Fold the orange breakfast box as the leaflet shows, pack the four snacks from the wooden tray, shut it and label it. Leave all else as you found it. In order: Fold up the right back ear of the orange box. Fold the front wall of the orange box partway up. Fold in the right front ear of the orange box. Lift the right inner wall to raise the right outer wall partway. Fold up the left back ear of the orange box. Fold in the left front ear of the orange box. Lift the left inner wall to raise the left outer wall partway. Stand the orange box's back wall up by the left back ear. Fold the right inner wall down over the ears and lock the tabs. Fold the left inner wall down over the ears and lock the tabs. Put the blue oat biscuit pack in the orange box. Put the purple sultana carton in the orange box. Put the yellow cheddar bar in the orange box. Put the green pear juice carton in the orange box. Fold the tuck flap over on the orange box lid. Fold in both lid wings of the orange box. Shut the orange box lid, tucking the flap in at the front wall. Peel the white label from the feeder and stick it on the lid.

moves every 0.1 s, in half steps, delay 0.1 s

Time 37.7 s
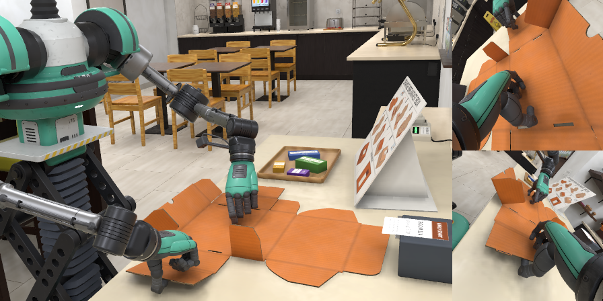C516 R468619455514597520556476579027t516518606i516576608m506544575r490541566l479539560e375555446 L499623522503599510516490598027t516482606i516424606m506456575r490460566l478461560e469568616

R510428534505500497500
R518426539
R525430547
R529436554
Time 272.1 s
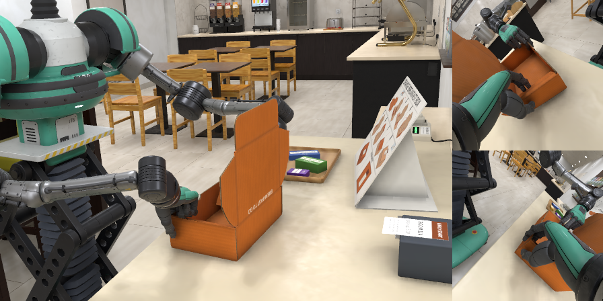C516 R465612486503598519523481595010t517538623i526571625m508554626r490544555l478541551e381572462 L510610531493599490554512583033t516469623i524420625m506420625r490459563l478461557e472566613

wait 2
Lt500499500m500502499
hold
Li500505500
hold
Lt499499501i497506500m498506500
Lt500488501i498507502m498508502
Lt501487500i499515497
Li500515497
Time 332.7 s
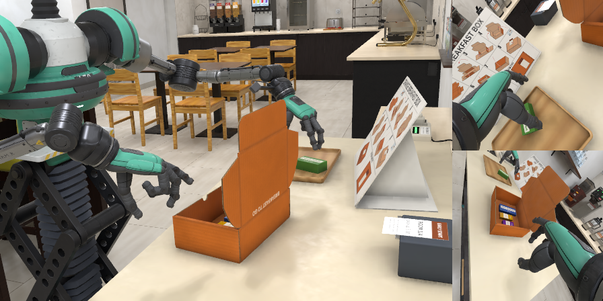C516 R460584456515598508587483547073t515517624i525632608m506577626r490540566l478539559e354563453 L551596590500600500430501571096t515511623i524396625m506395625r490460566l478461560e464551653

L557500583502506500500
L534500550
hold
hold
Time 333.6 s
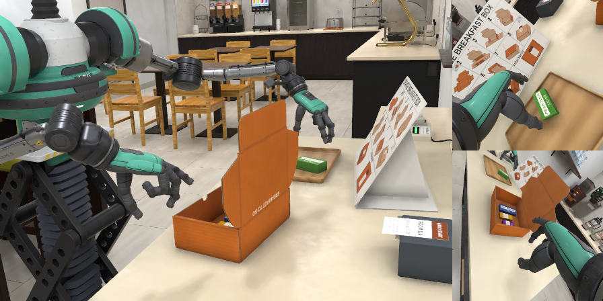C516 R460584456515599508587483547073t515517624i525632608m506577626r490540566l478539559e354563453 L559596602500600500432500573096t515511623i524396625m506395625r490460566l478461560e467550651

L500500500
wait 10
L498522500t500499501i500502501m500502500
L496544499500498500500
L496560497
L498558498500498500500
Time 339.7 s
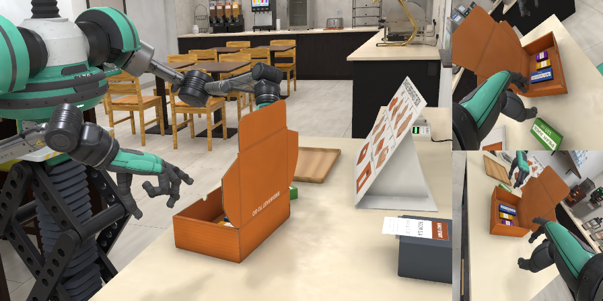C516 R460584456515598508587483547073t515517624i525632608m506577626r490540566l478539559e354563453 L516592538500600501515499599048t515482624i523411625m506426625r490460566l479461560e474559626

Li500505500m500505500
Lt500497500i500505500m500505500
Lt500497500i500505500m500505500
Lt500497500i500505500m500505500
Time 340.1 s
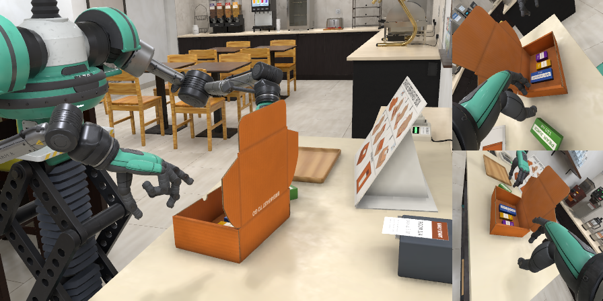C516 R460584456515599508587483547073t515517624i525632608m506577626r490540566l478539559e354563453 L516591538500600501515499599039t515479624i523417625m506432625r490460566l479461560e474559626

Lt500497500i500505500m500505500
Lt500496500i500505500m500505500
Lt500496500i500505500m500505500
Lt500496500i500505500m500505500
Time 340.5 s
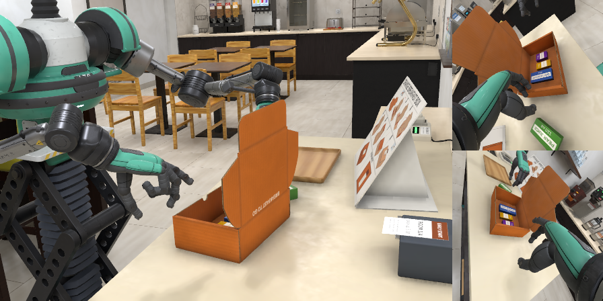C516 R460584456515599508587483547073t515517624i525632608m506577626r490540566l478539559e354563453 L516591538500600501514499599028t515474624i523424625m506439625r490460566l479461560e474559626

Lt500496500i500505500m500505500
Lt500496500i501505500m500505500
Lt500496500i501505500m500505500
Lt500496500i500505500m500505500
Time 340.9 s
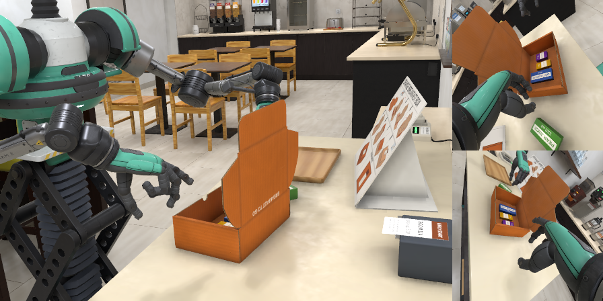C516 R460584456515599508587483547073t515517624i525632608m506577626r490540566l478539559e354563453 L516591538500600501514499599017t515470624i524430625m506445625r490460566l479461560e474559626

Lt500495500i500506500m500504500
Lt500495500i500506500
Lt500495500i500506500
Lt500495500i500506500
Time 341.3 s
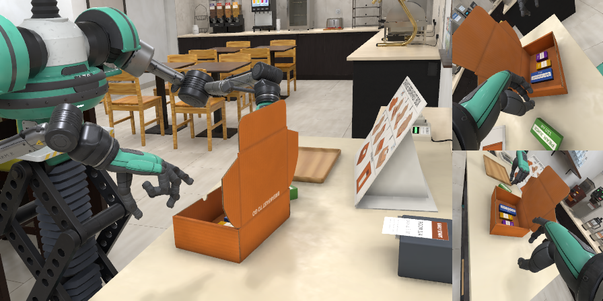C516 R460584456515599508587483547073t515517624i525632608m506577626r490540566l478539559e354563453 L516591538500600501514499599005t515464625i524437626m506449626r490460566l479461560e474559626

Lt500499500m500495500
L505502507498510498500t500508500i500497500m500487500
L510506514497522495500t499514500i500490500m500483500
L514510523493532493500t500517500i500485500m500482500
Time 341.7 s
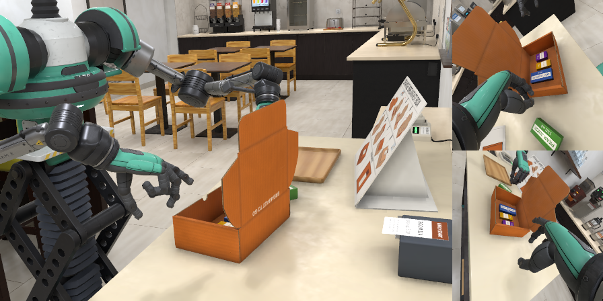C516 R460584456515598508587483547073t515517624i525632608m506577626r490540566l478539559e354563453 L517592538501600500519500598010t515466625i524439626m506441625r490460566l479461560e474558626

L518512525493538491500t500518500i500483500m500482500
L519514530493542491500t500518500i500482500m500482500
L520512528493544491500t500513500
L520512528493544491500
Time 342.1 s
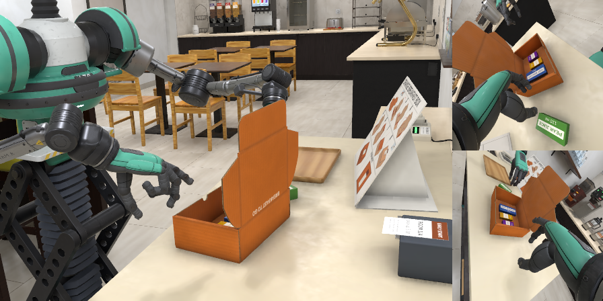C516 R460584456515599508587483547073t515517624i525632608m506577626r490540566l478539559e354563453 L521594543506600494544502590055t515488625i524418626m506417625r490460566l479461560e475558626

L520512528494544489500m500498500
L519514530494544489500
L519514530493544491500
L521512530493542491500
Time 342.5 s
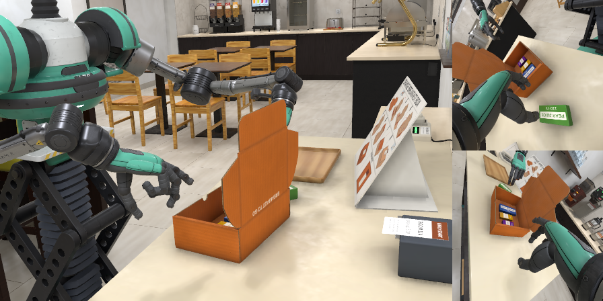C516 R460584456515598508587483547073t515517624i525632608m506577626r490540566l478539559e354563453 L525597549510599487569503572063t515492625i524414626m506414625r490460566l479461560e477556623

L522512528493542491500
L518512523493538491500
L513510518495532493500
L510506514497522495500
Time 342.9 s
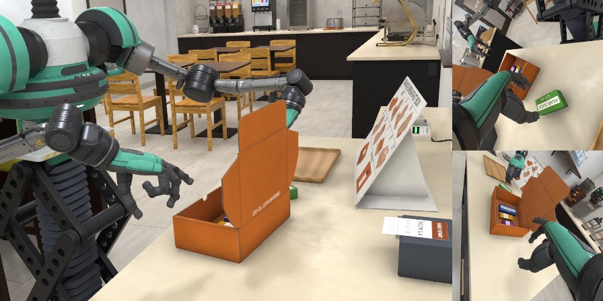C516 R460584456515599508587483547073t515517624i525632608m506577626r490540566l478539559e354563453 L529599554511597478586501550063t515493625i524414626m506414625r490460566l479461560e479553619

L505502507498512498500
L502500502
L500500502500500498500
hold
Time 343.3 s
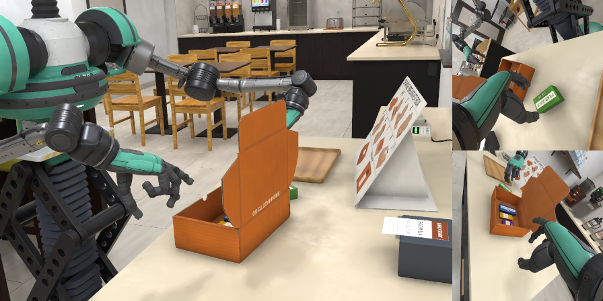C516 R460584456515599508587483547073t515517624i525632608m506577626r490540566l478539559e354563453 L530600555511597476590501543063t515493625i524414626m506414625r490460566l479461560e480553618

hold
hold
L500522498i500499500
L501544496t500495500i499502500m500503500r500500499l500500499
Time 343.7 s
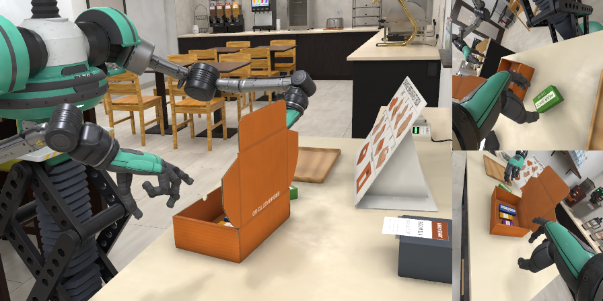C516 R460584456515598508587483547073t515517624i525632608m506577626r490540566l478539559e354563453 L530601555512596476590500544063t515493625i524414626m506414625r490460566l479461560e480553618

L499560496t500499500i500501500m500502500r500500501l501500500
L500558498500502500500t500495500i500502500m500503500r500500499l500500499
L498552498t500501500m500499500r500500501l500500501
L500542500m500499500l500500501
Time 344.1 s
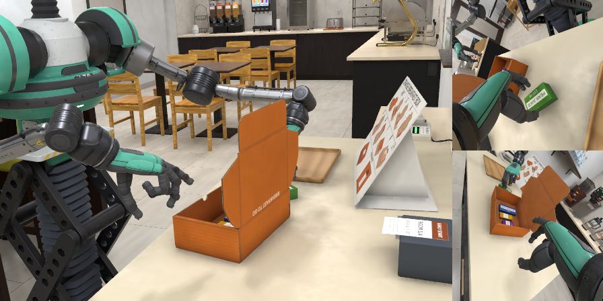C516 R460584456515599508587483547073t515517624i525632608m506577626r490540566l478539559e354563453 L530612554511597476590500543058t515489625i524416626m506416625r490460566l479461559e479555614

L500536500m500499500l501500500
L500530500
L500518500
hold
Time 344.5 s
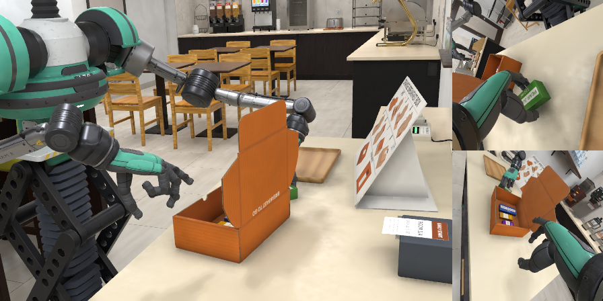C516 R460584456515599508587483547073t515517624i525632608m506577626r490540566l478539559e354563453 L530619554511597476590500543060t515491625i524416626m506416625r490460567l479461560e478556612

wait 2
Lt500496500i500504500m500505500
hold
Li500505500m500505500
Lt500496500i500505500m500505500
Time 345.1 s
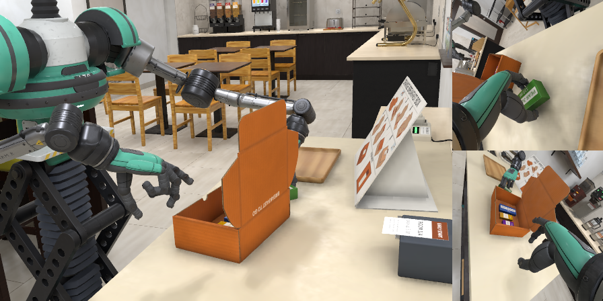C516 R460584456515599508587483547073t515517624i525632608m506577626r490540566l478539559e354563453 L530619555511597476590500543053t515488625i524420626m506420625r490460567l479461560e478556612

Lt500496500i500505500m500505500
Lt500496500i500506500m500505500
Lt500501500i500506500m500502500
Lt500496499i500502499m500502499r500500499
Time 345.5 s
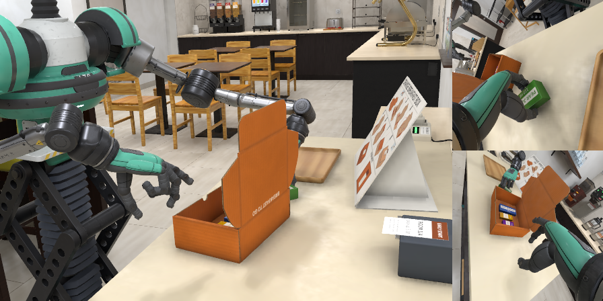C516 R460584456515598508587483547073t515517624i525632608m506577626r490540566l478539559e354563453 L530619554511597476590500543045t515486625i524426626m506425626r490460567l479461560e478556612

Lt500489499i499503499m500503499r500500497l500500498
Lt501484498i499504499m500505499l500500497
Lt501486498i499505499m500505498r500500497
Lt501486498i500508499m500508498r500500497l501500497
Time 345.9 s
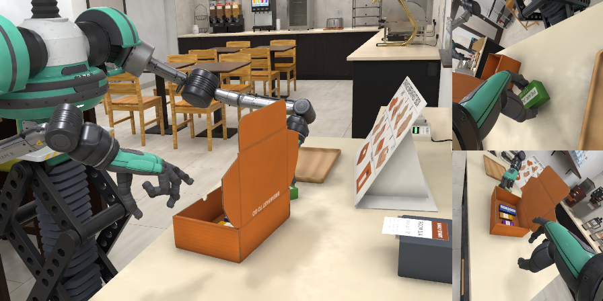C516 R460584456515599508587483547073t515517624i525632608m506577626r490540566l478539559e354563453 L530619555511597476590500543043t515483624i523425625m506425625r490460563l479461557e478556612

Lt501487498r500500497
Lr500500497l500500498
L500488500i499507499r500500497l500500498
L500468500
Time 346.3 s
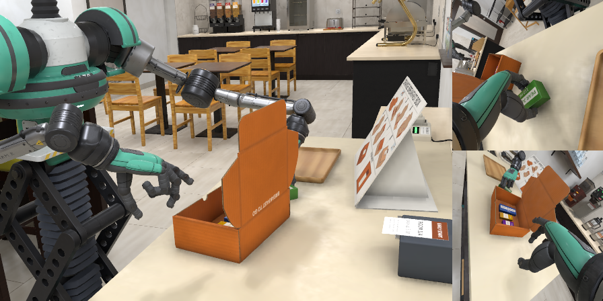C516 R460584456515599508587483547073t515517624i525632608m506577626r490540566l478539559e354563453 L530618554511597476590500543042t515483625i524426625m506426625r490460560l479461554e478556612

L498450498500498500500r500499498l500499498
L497438495
L490434486500494500500e504488523
L483432471500490500500r500499498l500499499
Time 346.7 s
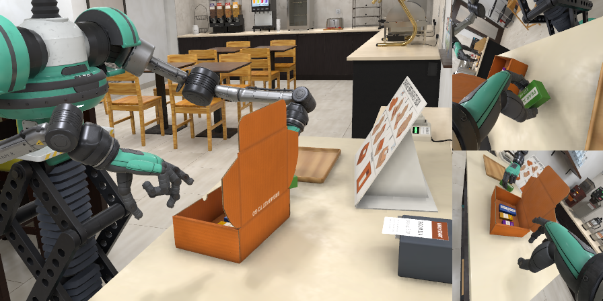C516 R460584456515599508587483547073t515517624i525632608m506577626r490540566l478539559e354563453 L529607553512597477590500544042t515483625i524426625m506426625r490459558l479460552e479555616

L473436457500484500500
L467442444500480500500
L460452434500476502500r499498499l500499499
L455468428498472502500
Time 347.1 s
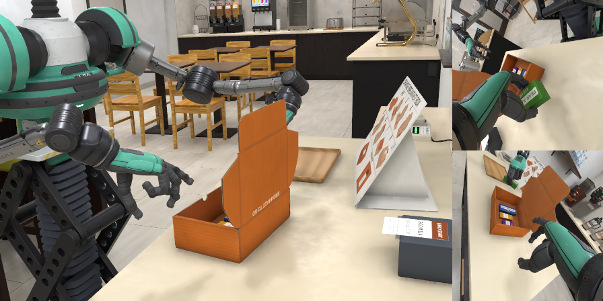C516 R460584456515599508587483547073t515517624i525632608m506577626r490540566l478539559e354563453 L523596543515597479583499556042t515483625i524426625m506426625r490458556l478459551e478555618

L452484423498470502500
L453492419500470500500
L451496417500472500500
L451496417498470500500
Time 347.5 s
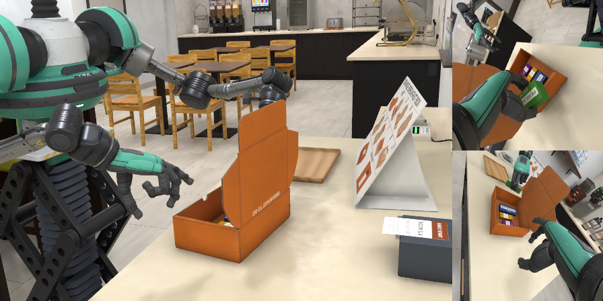C516 R460584456515599508587483547073t515517624i525632608m506577626r490540566l478539559e354563453 L514594527519597483570499572042t515483625i524426625m506426625r490457556l478458551e476559616

L452500421498472500500
L457504430498474500500
L467518446500480500500
L479538466500486500500
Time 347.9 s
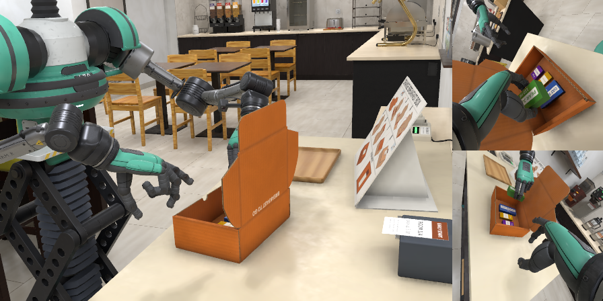C516 R460584456515599508587483547073t515517624i525632608m506577626r490540566l478539559e354563453 L506595513522597486556500583042t515483625i524426625m506426625r490457556l478458551e474563610

L490554484
L497564495e489516502
L500562500
L500554502
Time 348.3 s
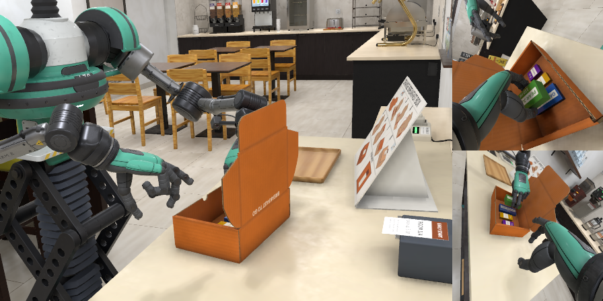C516 R460584456515599508587483547073t515517624i525632608m506577626r490540566l478539559e354564453 L504607511522597487554500584042t515483625i524426625m506426625r490457556l478458551e471566609

L500538500
L500526500
L500514500
hold
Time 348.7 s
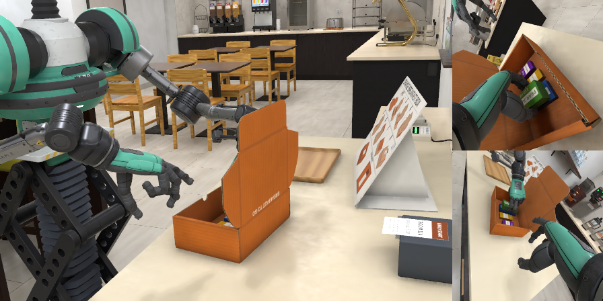C516 R460584456515598508587483547073t515517624i525632608m506577626r490540566l478539559e354563453 L504613511522597486554500584042t515483625i524426625m506426625r490457556l478458551e470568609

L500502502
hold
hold
L500500500t500490498i499505499m500505499
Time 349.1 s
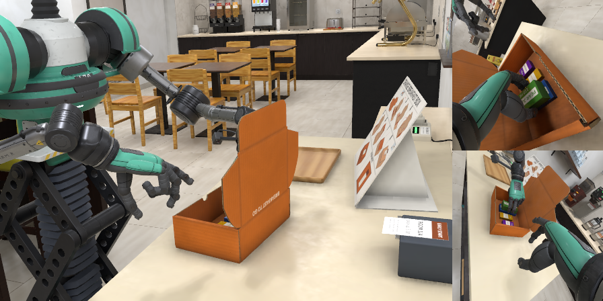C516 R460584456515599508587483547073t515517624i525632608m506577626r490540566l478539559e354563453 L504614511522597486554500584043t515484624i524426625m506426625r490457556l478458551e470568609

L500502500t500497500i500502500m500502500
Lt500501500i500499500m500499500
L500498500t500501500m500499500
L500482500t500501500i500498500m500498500
L500464500t500502500i500497500m500498500
L500442500t500505500i500494500m500494500r500501501l500501501
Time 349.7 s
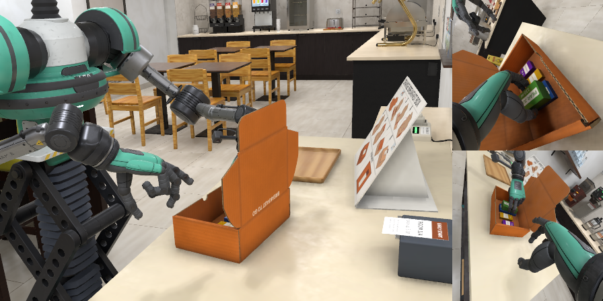C516 R460584456515599508587483547073t515517624i525632608m506577626r490540566l478539559e354563453 L504611511522597486554500584048t515486625i524423626m506423625r490457556l478458551e470567609

L500430502498498502500t500508500i500490500m500490500r500501502
L502426511497490504500t500505500r500502506l501502505
L507430521495480505500i500496500r500501504l501501503
L513436541490462511500l501501505
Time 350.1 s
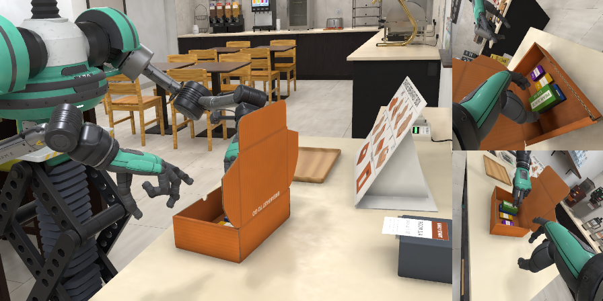C516 R460584456515598508587483547073t515517624i525632608m506577626r490540566l478539559e354563453 L505597512521597486548502588064t515493625i524414626m506414625r490459561l478460555e473565612

L520442562486442514500r500500502l500501504
L523446579481428519500l500501504
L524448583478422521500r500500502
L526448586480420521500r500500502
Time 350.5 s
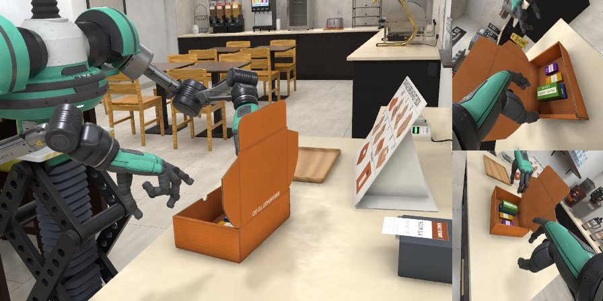C516 R460584456515598508587483547073t515517624i525632608m506577626r490540566l478539559e354563453 L509585526517597483503517599064t515493625i524414626m506414625r490459563l478461559e468566630

L524450583480422521500r500500502l501500501
L524454575483428519500r500500502
L520462564485438516500
L512476538490460509500
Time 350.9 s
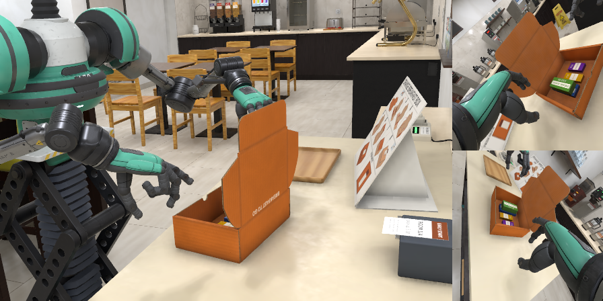C516 R460584456515598508587483547073t515517624i525632608m506577626r490540566l478539559e354563453 L514576541514597479454526585064t515493625i524414626m506414625r490459565l479461560e461565643

L504492515
hold
hold
hold
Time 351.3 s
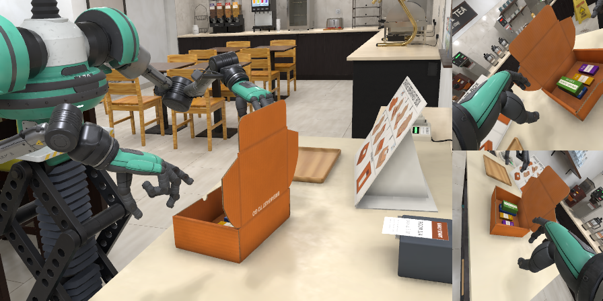C516 R460584456515598508587483547073t515517624i525632608m506577626r490540566l478539559e354563453 L514575543515596478447527581064t515493625i524414626m506414625r490459565l479461560e460565644

Rt500495500i499480512m500504499 L496474477489494492500t500503500i500497500m500497500
Ri499458517 L490446450478488484500t500509500i500491500m500491500
Ri499459514 L484426426469482477500t500510500i500490500m500490500
Rt500498500i499473505 L483420418466480472500
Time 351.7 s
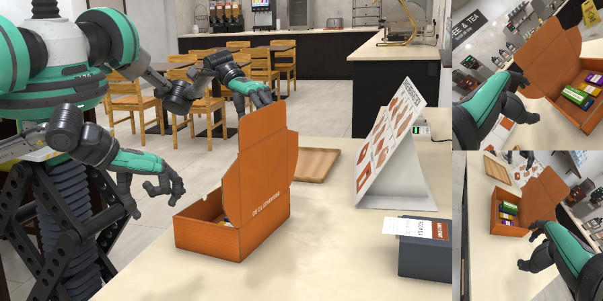C516 R460584456515599508587483547060t515513624i524595625m506581625r490540566l478539559e354563453 L513566535525591468445541573080t515500625i524405626m507406626r490459565l479461560e459569638

Ri499497501 L484420412465478470500
Rt501507499i500501500m500497499r500500499 L491428409468478472500
Rt500499500i500498500m500501500r500500499 L502452403477474480500
Rt500498500r500499500 L511480396486472487500
